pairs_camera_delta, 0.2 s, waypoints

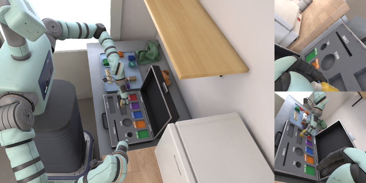R -68 252 833, -9 52 85, 33 -79 51, 50, tips 13 8 105, 18 70 106, 3 71 105. L -86 59 1165, -12 60 79, -51 -72 47, 21, tips 13 -22 104, 18 -56 105, 3 -57 105. Base. Camera 1061, 12 -60 -79

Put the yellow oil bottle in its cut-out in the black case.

R: position x=+0 y=+0 z=+0 grip=-1 thumb thumb_x=-1 thumb_y=+0 thumb_z=+0 index index_x=+0 index_y=-1 index_z=+0 middle middle_x=+0 middle_y=+1 middle_z=+0 | L: position x=+12 y=+77 z=-56 rotation rx=-0.2 ry=+0.1 rz=+0.1 grip=-15 thumb thumb_x=+1 thumb_y=-13 thumb_z=-3 index index_x=+0 index_y=+8 index_z=-2 middle middle_x=+0 middle_y=+5 middle_z=-2 | base forward=+0 left=+0 turn_left=+0.0
